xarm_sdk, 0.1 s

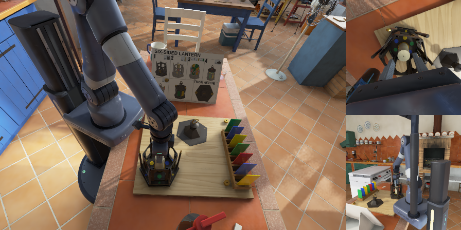R 383 -78 169, 0 0 -100, -42 91 0, 52. Base. Camera 521 -353 748, -24 61 -75, 89 45 8
arm.set_servo_cartesian([383.0, -77.6, 168.9, 179.8, 0.1, -155.0])
arm.set_gripper_position(400)
base.move(0.0, 0.0, 0.0)

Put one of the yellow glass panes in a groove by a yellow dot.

arm.set_servo_cartesian([397.9, -73.5, 203.3, 179.7, 0.0, -155.0])
